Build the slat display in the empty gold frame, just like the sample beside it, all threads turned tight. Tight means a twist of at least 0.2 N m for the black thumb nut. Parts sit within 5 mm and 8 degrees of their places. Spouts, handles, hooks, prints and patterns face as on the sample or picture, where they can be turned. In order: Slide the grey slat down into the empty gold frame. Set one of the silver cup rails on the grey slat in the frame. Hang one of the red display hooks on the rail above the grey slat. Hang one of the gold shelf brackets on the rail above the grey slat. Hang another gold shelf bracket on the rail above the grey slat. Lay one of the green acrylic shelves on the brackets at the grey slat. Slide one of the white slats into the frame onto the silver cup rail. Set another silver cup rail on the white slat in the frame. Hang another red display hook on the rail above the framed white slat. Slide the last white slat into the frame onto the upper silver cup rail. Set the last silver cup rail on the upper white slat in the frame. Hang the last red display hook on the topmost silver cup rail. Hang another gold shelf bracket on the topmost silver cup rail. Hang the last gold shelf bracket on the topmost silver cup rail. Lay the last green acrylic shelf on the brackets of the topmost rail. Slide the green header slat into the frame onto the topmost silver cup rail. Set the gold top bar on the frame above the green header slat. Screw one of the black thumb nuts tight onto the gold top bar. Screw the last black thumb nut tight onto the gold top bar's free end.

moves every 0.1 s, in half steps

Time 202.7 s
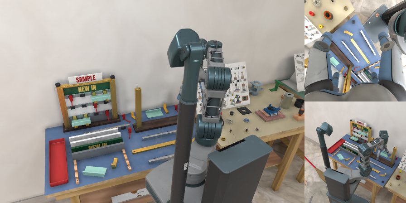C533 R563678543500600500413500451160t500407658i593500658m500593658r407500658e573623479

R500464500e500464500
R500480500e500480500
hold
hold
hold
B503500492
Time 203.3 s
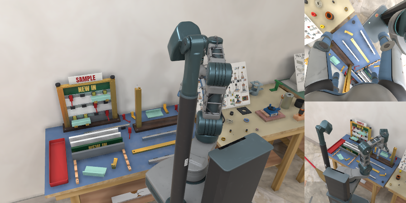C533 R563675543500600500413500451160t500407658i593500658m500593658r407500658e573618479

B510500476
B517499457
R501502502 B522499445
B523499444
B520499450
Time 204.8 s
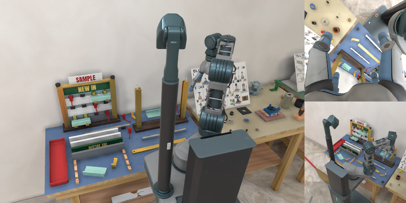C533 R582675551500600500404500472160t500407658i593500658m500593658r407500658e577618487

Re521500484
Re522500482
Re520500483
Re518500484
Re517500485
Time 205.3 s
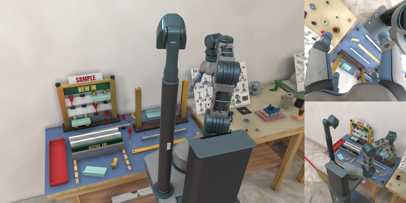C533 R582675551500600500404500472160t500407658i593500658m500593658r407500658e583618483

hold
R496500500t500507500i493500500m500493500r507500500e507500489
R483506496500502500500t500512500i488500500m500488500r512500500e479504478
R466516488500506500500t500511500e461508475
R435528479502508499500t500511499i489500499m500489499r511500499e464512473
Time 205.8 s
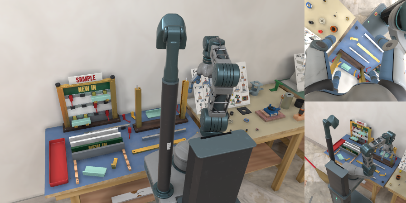C533 R577678550500600500403500475145t500418658i582500658m500582658r418500658e580619479

R417538474502512499500t500511500i489500500m500489500r511500500
R408546470500514500500t500511500i489500500m500489500r511500500
R402550472498514501500t500512500i488500500m500488500r512500500
R401552470498514501500t500512500i489500500m500489500r511500500
R403550469500514500500t500511500i489500500m500489500r511500500
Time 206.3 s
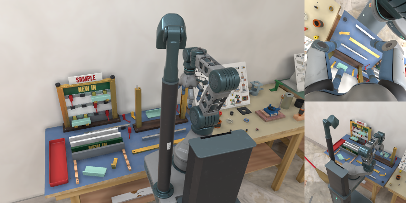C533 R552690542500600500401500488111t500436658i566500658m500566658r434500658e578622475

R401550470500514500500t500512500i489500500m500489500r511500500e503506519
R401550470498514501500t500512500i489500500m500489500r511500500e496502528
R401550470499512503500t500512500i489500500m500489500r512500500
R401550470499512503500t500512500i488500500m500488500r512500500
R400550468499514503500t500512500i488500500m500488500r512500500e469490548
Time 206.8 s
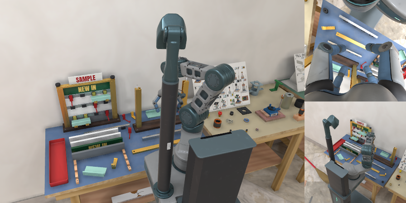C533 R526704534501600500400501500077t500454658i550500658m500550658r450500658e576623483

R401550470499514503500t500512500i488500500m500488500r512500500e463482561
R403550469499514503500t500513500i487500500m500487500r513500500e449476570
R401550470499514503500t500512500i487500500m500487500r513500500e434478568
R398550469499514503500t500506500i487500500m500487500r513500500e417486557
R399552471499514503500t500504500i494500500m500494500r506500500
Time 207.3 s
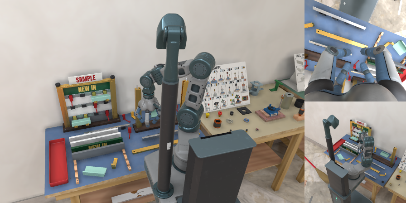C533 R503716527501600501401501512045t500470658i534500658m500534658r466500658e560618499

R398550472499514503500i494500500m500494500r505500500
R397550475499514503500t500507498i492500497m500492497r508500497
R397548479499514503500t500501500i497500500m500497500r502500500
R397548482499514503500r501500500
R395550483498514501500i502500501m500502501
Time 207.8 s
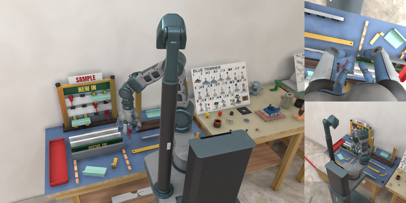C533 R473731521501600500403501526036t500473658i528500658m500528658r472500657e530620506

R394550486499514503500
R394548489499516503500
R396546492499516503500
R396546497501514502500
R402544498501512502500
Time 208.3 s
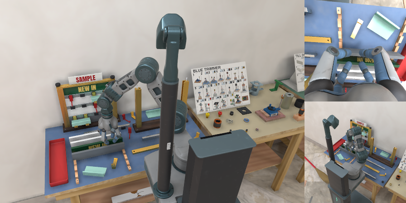C533 R448742518501600500407501537037t500472658i528500658m500528658r472500657e500629507

R416538498499512503500
R434528501499510503500
R457518503
R475512502501504502500
R488506500
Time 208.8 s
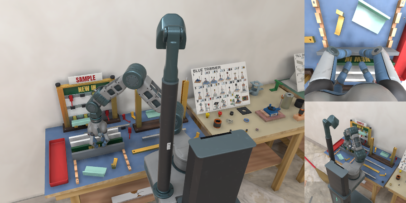C533 R433749518501600500410500544037t500472658i528500658m500528658r472500657e486637507

hold
R498500501
hold
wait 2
R498508501
R497520499
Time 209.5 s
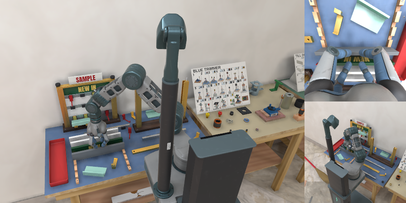C533 R432750518500600500410500544037t500472658i528500658m500528658r472500657e485637507

R494532499
R494538499
R496538500
R497534499
R499524498
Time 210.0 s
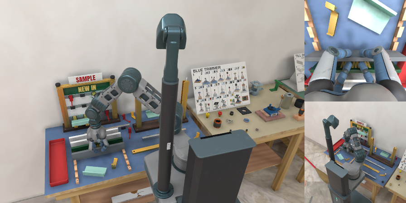C533 R431759518500600500410500544037t500472658i528500658m500528658r472500657e480642508

R500516500
hold
hold
hold
R502500499t500512500i488500500m500488500r512500500
hold
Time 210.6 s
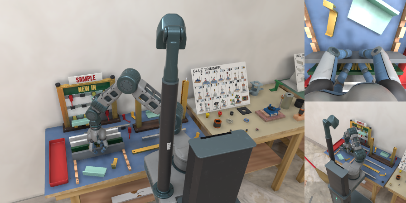C533 R431761518500600500410500544028t500477658i524500658m500524658r476500658e479643508

Rt500507500i493500500m500493500r506500500
Rt500506495i490500494m500490494r510500494
Rt500515489i476500484m500475484r525500484
Rt500523484i466500475m500465474r535500474
Rt500523486i466500476m500466475r535500475
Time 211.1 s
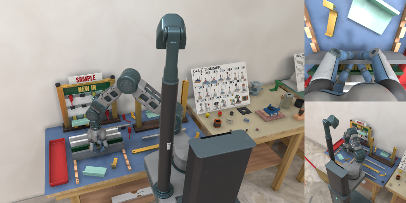C533 R431761518500600500410500544018t500482655i519500656m500519656r481500656e479643508

Rm500466476
hold
hold
R500482500
R504464502
R516444514
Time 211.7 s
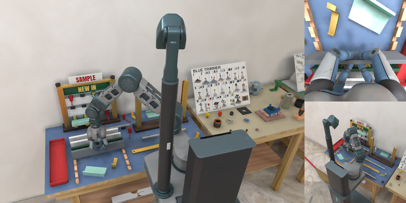C533 R431758518500600500410500544018t500482655i518500656m500519656r481500656e481641508

R531430528
R544422541
R553418547
R557418549
R560418550
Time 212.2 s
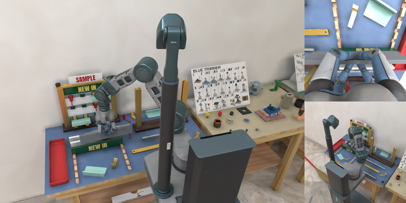C533 R444735530499600500410499544018t500482655i518500656m500519656r481500656e499630511

R561422552
R563424552
R568428552499500498500
R571430550
R574434550
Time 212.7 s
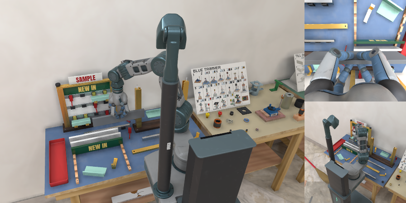C533 R462716543500600500410500544018t500482655i518500656m500519656r481500656e519622512

R577436551
R580440552
R583444549
R586448550t500521488i467499477r534499476
R587452549
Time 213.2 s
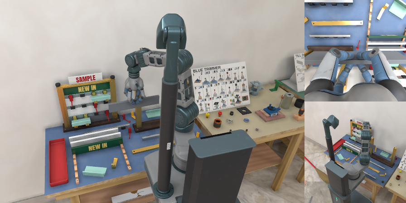C533 R484701557500600500410500544018t500482655i518500656m500519656r481500656e536619511

R587456549
R589456548
R588458551
R588458553
R586460557
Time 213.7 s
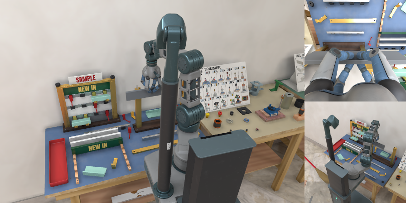C533 R508689570500600500410500544018t500482655i518500656m500519656r481500656e548619510

R582462562
R572468570
R561474578
R540484574t500520488i467499476m499466475r534499475
R517494565
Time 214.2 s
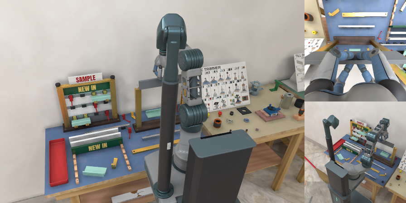C533 R524682589500600499410500544018t500482655i518500656m500519656r481500656e550621520

R502500544
R494504525i467499476m499466475r534499475
R495502510i467499476m499466475r534499475
R498500504i467499476m499466475r534499475
Ri467499476m499466475r534499475
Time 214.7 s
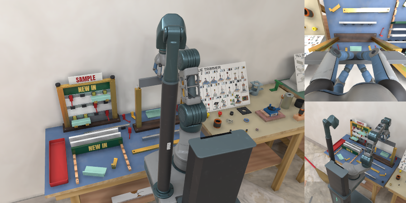C533 R524683594500600500410500544018t500482655i518500656m500519656r481500656e548623526

Ri467499476m499466475r534499475
Ri467499476m499466475r534499475
Ri467499476m499466475r534499475
Ri467498476m499466475r534499475
Ri467498476m499466475r534498475
Ri467498476m499466475r534498475
R501502502i467498476m499466475r534498475
R501506502t500520489i467498476m499466475r534498475
R501508502i467498476m499466475r534498475
R500508500i467498476m499466475r534498475
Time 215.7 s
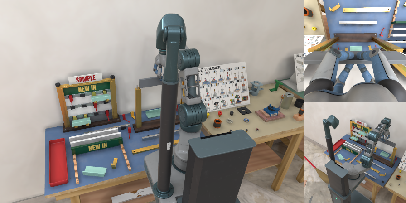C533 R524684595500600500410500544018t500482655i518500656m500519656r481500656e548623526

R499510498i467498476m499466475r534498475
R499510498i467498476m499466475r534498475
R500510500i467498476m499466475r534498475
R500510500i467498476m499466475r534498475
R502508499i467498476m499466475r534498475
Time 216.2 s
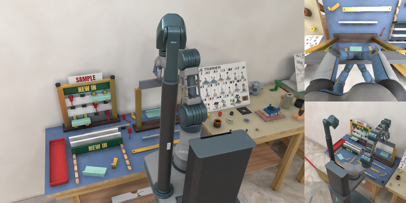C533 R524687594500600500410500544018t500482655i518500656m500519656r481500656e548623526

R502508499i467498476m499466475r534498475
Ri467498476m499466475r534498475
Ri467498476m499466475r534498475
Ri467498477m499466475r535498475
Ri467498477m499466475r535498475
R500502500i467498477m499466475r535498475
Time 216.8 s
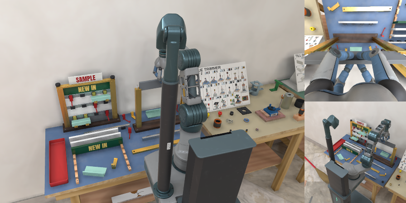C533 R524688594500600500410500544018t500481655i518500656m500519656r481500656e548623526

R500512500i467498476m499466475r535498474
R500524500i467498476m499466475r535498474
R500544500i467498476m499466475r535498474
R500562500i467498476m499466475r535498474e510506508
R500580500i467498476m499466475r535498474
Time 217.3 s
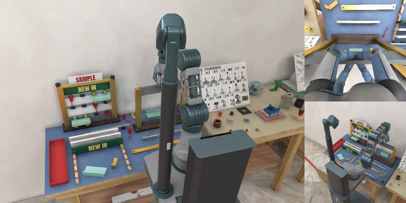C533 R524698594500600500410500544018t500481655i519500656m500519656r481500656e549624527

R501592502i467498476m499466475r535498474
R498598501i467498476m499466475r535498474
R498600501i467498476m499466475r535498474
R500600500i467498476m499466475r534498475
R500600500i467498477m499466476r535498475
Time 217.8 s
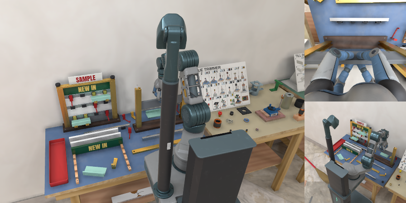C533 R524724594500600500410500544018t500481655i519500656m500518656r481500656e548628534

R498600501i467497476m499466475r535498474
R498600501i467497476m499466475r535498474
R500596500i467497476m499466475r535497474
R500590500i467497476m499466475r535497474
R500572500i467497476m499466475r535497474
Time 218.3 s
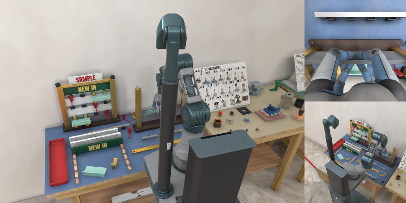C533 R524752594500600500410500544018t500481655i519500656m500518656r481500656e543637544

R500552500i467497476m499466475r535497474
R500532500i467497476m499466475r535497474
R501518502i467497476m499466475r535497474
Ri467497476m499466475r535497474
Ri467497476m499467475r535497474
Ri467497476m499467476r535497474
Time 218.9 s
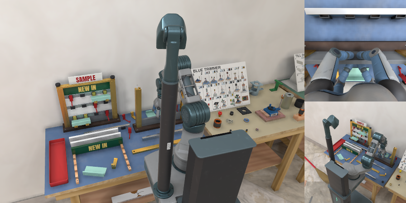C533 R524759594500600500410500544018t500481655i519500656m500518656r482500656e542641548

Ri467497476m499467476r535497474
Rt500515492i474498483m499474483r527498482
R498500501t500505497i491499495m500490495r510499495
Rt500499500i501500500m500501500r499500500
Rt500497500i503500500m500503500r497500500
Rt500495500i505500500m500505500r495500500
Rt500492501i508500501m500508501r492500501
R500500500t500491501i509500501m500509501r491500501
Rt500494501i508500501m500506501r494500501
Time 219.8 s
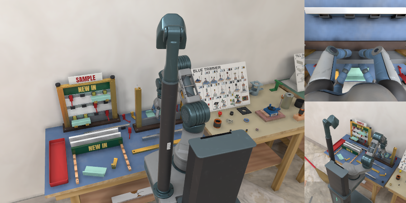C533 R524759594500600500410500544036t500472656i527500657m500527657r473500657e542641548

Rt500498501i503500501m500502501r498500501
hold
Ri499500500
hold
Ri499500500
R500496500
R500484500
R500468500500504500500
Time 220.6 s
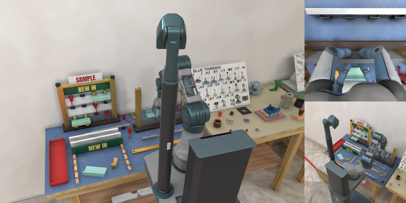C533 R524758594500600500410500544040t500470657i530500658m500529658r471500658e542640547

R502456499500522500500
R503454498500542500500t500495500i505500500m500506500r494500500
R507458496500562500500
R510464494500576500500i505500500
R514470489498584501500
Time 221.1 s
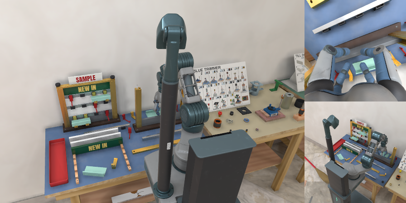C533 R525746594500600501438500578049t500466657i534500658m500534658r466500658e544634542

R519476486498584501500
R524480485500584500500
R524484485500584500500
R522490482500584500500e514488484
R519496478500582500500
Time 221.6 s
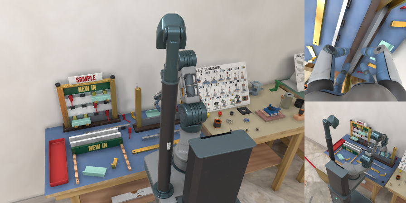C533 R530742590500600500503500600051t500465658i535500658m500535658r465500658e547629537

R520504476498582501500
R516510473498584501500
R512518471499584498500
R510522468499584498500
R509528466500584500500
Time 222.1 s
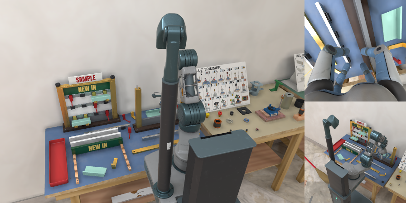C533 R535745582500600500577500563051t500465658i535500658m500535658r465500658e547627534

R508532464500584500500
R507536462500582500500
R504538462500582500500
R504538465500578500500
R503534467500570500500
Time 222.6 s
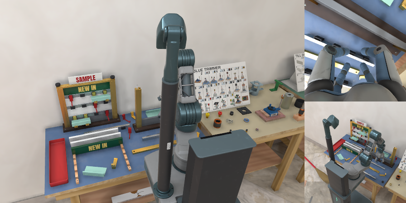C533 R536755572500600500600500493051t500465658i535500658m500535658r465500658e544627536

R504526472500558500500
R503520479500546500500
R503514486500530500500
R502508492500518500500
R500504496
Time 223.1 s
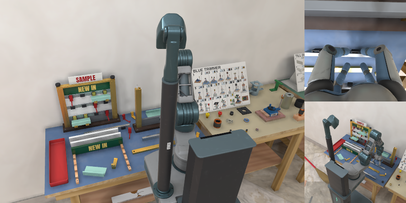C533 R537760567500600500590500456051t500465658i535500658m500535658r465500658e542628538

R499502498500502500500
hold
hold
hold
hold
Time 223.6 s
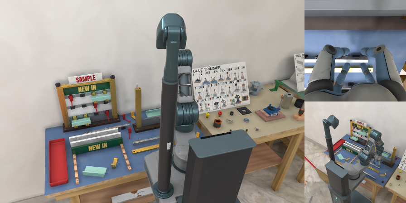C533 R537760567500600500590500455051t500465658i535500658m500535658r465500658e542629538

hold
R495514496
R490528492
R489540490
R493542493
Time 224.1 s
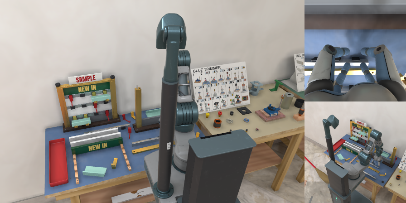C533 R536764566500600500590500456051t500465658i535500658m500535658r465500658e540632542

R498536497
R499542498t500506500i494500500m500496501r504500501
R500542500t500512500i488500500m500493502r508500502
R500542500t500512500i488500500r507500503
R499502506500500500500t500495500i504500500m500506504r494500504
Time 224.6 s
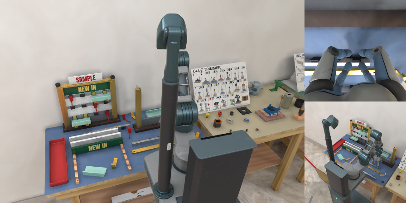C533 R535766564501600497590498456032t500475658i526500658m500526654r474500654e539633544

Rm500511505r489500505
Rm500512503r487500503
hold
Rm500509502r489500502
R502504499m500509502r490500502
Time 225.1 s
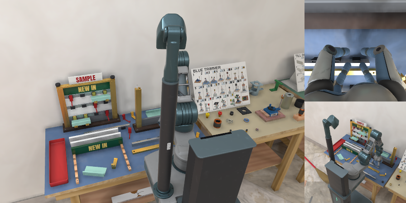C533 R535765566501600496590498456048t500465658i534500658m500532657r468500657e539632543

Rm500509502r490500502
R502500499
R499500498m500507502r493500502
R500500500
R500498500m500503501r498500501
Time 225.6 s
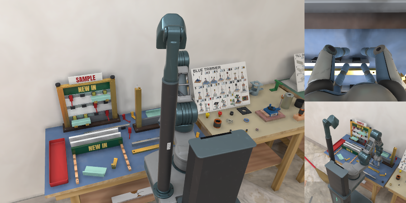C533 R535765565501600497590498456055t500465658i535500658m500539658r460500658e539632542

R500488500m500501501r499500501
R499476498m500499500r501500500
R489470490m500496499r505500499
R478470481m500495499r506500499
R459474464503500501500m500496499r505500499
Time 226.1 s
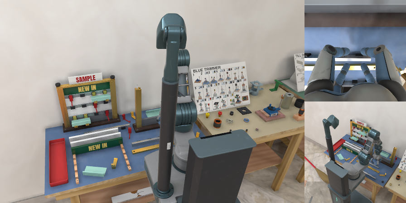C533 R533759563501600497590498456053t500465658i535500658m500538658r462500658e538628536

R447480453
R448496455503500501500
R459510464503500501500e479498492
R478516481
R495514492
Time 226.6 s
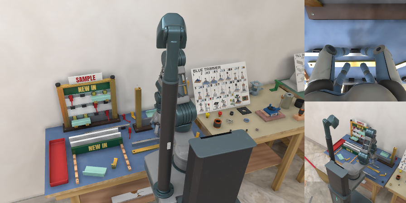C533 R522759554500600500590500455051t500465658i535500658m500536658r465500658e531625531

R496510498
hold
hold
hold
hold
R500516500
